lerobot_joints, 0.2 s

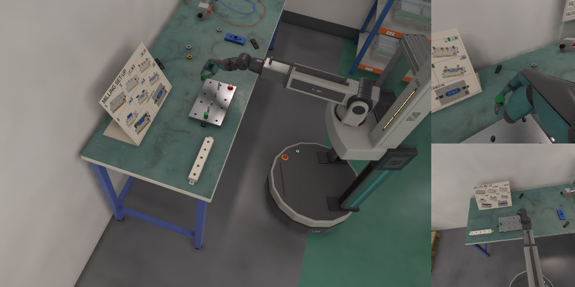R joints 21 89 103 7 -32 53, 786 -228 108, 64 36 -68, 49 -87 0, 2, tips 16 31 122, 17 63 122, 7 33 70, -8 29 64, -17 31 56. Torso joints 590. Base. Camera 833 1075 1415, -7 -55 -83, -100 1 7
{"j1.pos": 20.8, "j2.pos": 89.3, "j3.pos": 102.8, "j4.pos": 6.5, "j5.pos": -32.3, "j6.pos": 53.2, "grip.pos": 2, "thumb_x.pos": 15.6, "thumb_y.pos": 30.9, "thumb_z.pos": 121.7, "index_x.pos": 16.7, "index_y.pos": 63.0, "index_z.pos": 122.4, "middle_x.pos": 6.7, "middle_y.pos": 32.9, "middle_z.pos": 70.2, "ring_x.pos": -7.9, "ring_y.pos": 28.8, "ring_z.pos": 64.3, "little_x.pos": -17.0, "little_y.pos": 30.9, "little_z.pos": 56.5, "t1.pos": 589.6, "forward.pos": 0.0, "left.pos": 0.0, "turn_left.pos": 0.0}

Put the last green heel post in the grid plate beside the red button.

{"j1.pos": 24.1, "j2.pos": 88.7, "j3.pos": 66.7, "j4.pos": 12.3, "j5.pos": -32.4, "j6.pos": 45.6, "grip.pos": 0, "thumb_x.pos": 17.8, "thumb_y.pos": 48.7, "thumb_z.pos": 115.6, "index_x.pos": 18.8, "index_y.pos": 46.0, "index_z.pos": 117.4, "middle_x.pos": 6.6, "middle_y.pos": 32.5, "middle_z.pos": 70.4, "ring_x.pos": -8.2, "ring_y.pos": 28.6, "ring_z.pos": 63.7, "little_x.pos": -16.5, "little_y.pos": 30.9, "little_z.pos": 57.2, "t1.pos": 589.6, "forward.pos": -0.1, "left.pos": 0.1, "turn_left.pos": 0.0}
